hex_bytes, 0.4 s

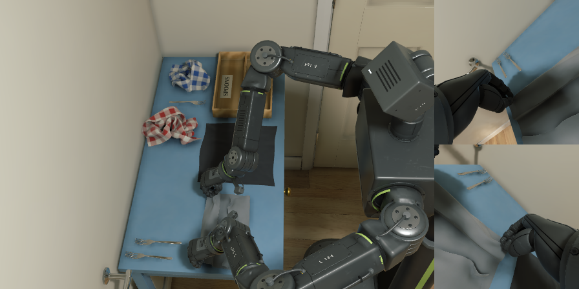R -119 1337 823, -2 100 0, -100 -2 8, 0, tips 13 39 102, 17 45 105, 3 46 104, -11 42 102, -23 43 92. L -149 1337 617, -2 100 0, 100 2 -8, 0, tips 12 -37 102, 18 -46 105, 3 -44 104, -11 -42 103, -23 -43 92. Base. Camera 2154, -6 79 60, 100 8 0

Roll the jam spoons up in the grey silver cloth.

7F87707637E7801800FFF8008008008008008008008008008008008008008008007FE89D7588347FC801FE7800800800800800800800800800800800800800800800800800800
